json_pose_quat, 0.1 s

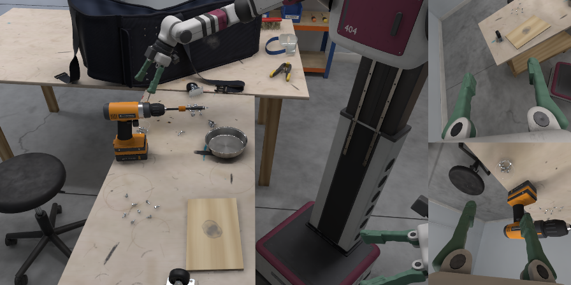R 420 -584 201, 57 -7 -82, 12 99 0, 86. L 500 302 270, 46 -66 -59, -85 -51 -9, 100. Camera 938 389 825, -50 -59 -64, -76 64 1
{"right": {"position": [0.420, -0.584, 0.201], "rotation": [0.300, 0.057, 0.952, -0.019], "gripper": 0.086}, "left": {"position": [0.500, 0.302, 0.270], "rotation": [0.185, 0.766, -0.458, 0.411], "gripper": 0.100}}

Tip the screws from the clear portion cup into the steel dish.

{"right": {"position": [0.420, -0.584, 0.196]}, "left": {"position": [0.500, 0.302, 0.266]}}
